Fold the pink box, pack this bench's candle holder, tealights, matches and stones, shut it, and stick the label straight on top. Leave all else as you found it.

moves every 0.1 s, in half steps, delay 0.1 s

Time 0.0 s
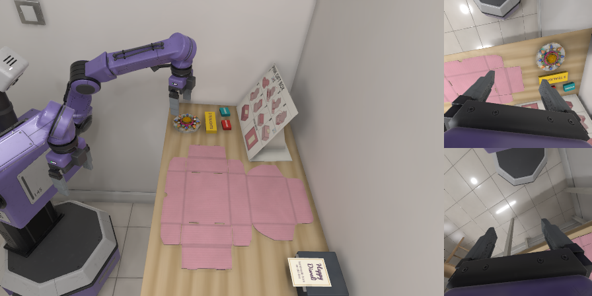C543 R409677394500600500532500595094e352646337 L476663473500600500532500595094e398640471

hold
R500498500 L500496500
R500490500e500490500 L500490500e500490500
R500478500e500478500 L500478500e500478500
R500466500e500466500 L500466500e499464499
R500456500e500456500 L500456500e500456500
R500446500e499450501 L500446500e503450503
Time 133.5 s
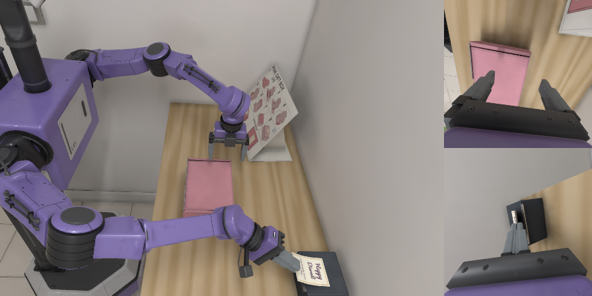C543 R563682340584548476450587499000e441630324 L517678428500600500600500502093e457626486

R500440500e490480495
R501458499
hold
hold
hold
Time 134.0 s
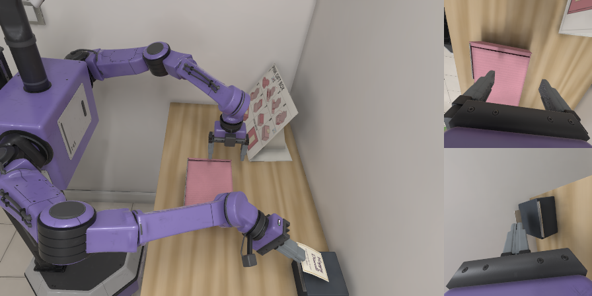C543 R563672340584548476450587499000e440627323 L517678428500600500600500502093e457626486

R472504537504500499500 L500500500500500500460
R442508573507500496500 L500500500500500500460
R418506600510500496500 L499500501500500500460
R412502603510502496500e482496484 L499498501500500500460
R411500604509502498500 L500500500500500500460
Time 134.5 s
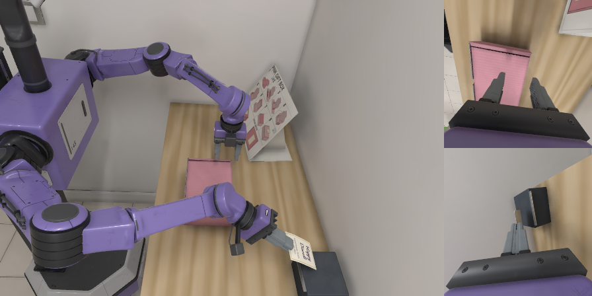C543 R553673352585548478451587502000e436626320 L517678428500600500600500502033e457626486

R411498601 L500500500500500500488
R410494600504500499500 L500500500
R408492601
R407490600500502500500e515478525
R407490600496502501500e523478533
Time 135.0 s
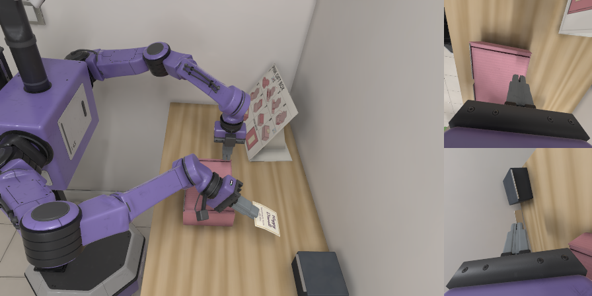C543 R532672374586547480453588506000e436622322 L517678428500600500600500502002e457626486

R408490598494502503500
R407490597493500504500
R404490597490500504500
R404496594490500504500e532460579
R413516583491502502500e534470581
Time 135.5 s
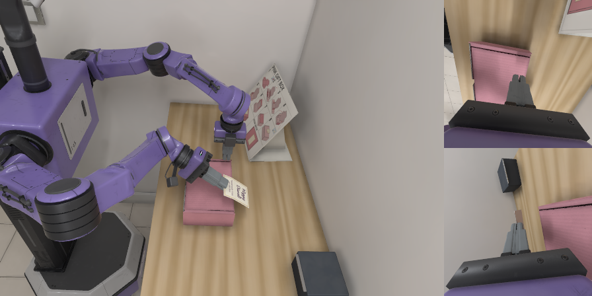C543 R511670395585548477451587502000e443615334 L517678428500600500600500502002e457626486

R429536568494502503500e532486576 L499502496
R456552543e529502558 L495510472
R478558520 L490518444
R490552504 L485526424500502500500
R489542497 L483528420
